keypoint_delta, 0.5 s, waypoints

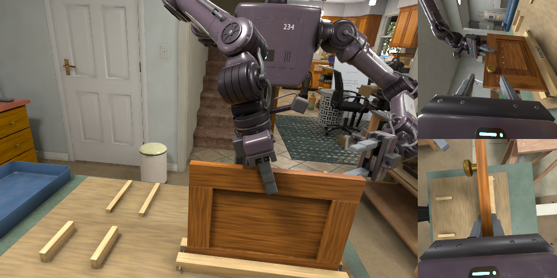R 136 260 438, 37 93 -4, -10 0 -99, 18. L 336 240 513, -87 0 -49, 0 100 -1, 58. Base. Camera 495, 2 36 93, 100 -5 0

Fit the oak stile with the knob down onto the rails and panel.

R499504500499500482503500518 L500501497500501499500501499 B500501500
